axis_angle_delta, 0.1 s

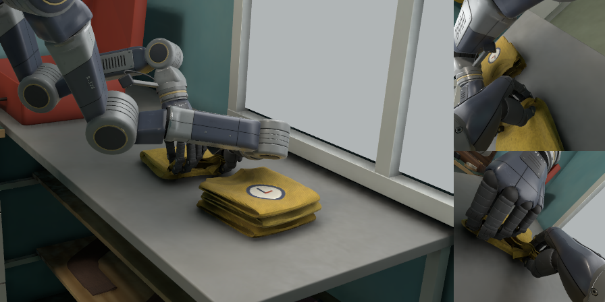R 512 -91 17, 7 47 -88, 13 87 47, 3, tips 16 42 122, 21 61 125, 4 60 125, -12 56 122, -28 58 110. L 397 -84 35, -1 14 -99, -6 99 14, 3, tips 15 -42 122, 21 -59 125, 4 -61 125, -13 -56 122, -28 -57 109. Base. Camera -205 -1252 527, 50 80 -33, 86 -51 5

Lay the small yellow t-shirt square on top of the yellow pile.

right position: 0.0 0.1 0.1; rotation: -0.89 0.45 0.04 0.3; gripper: 0.0; thumb: 0.1 1.0 -0.4; index: -0.1 -1.1 -0.3; middle: 0.0 -0.4 -0.2; ring: 0.0 0.0 0.0; little: 0.0 0.0 0.0
left position: 0.0 0.0 0.1; gripper: 0.0; thumb: 0.1 -1.2 -0.5; index: 0.0 0.9 -0.3; middle: 0.1 0.4 -0.2; ring: 0.0 0.0 0.0; little: 0.0 0.0 0.0
base: 0.0 0.0 0.0
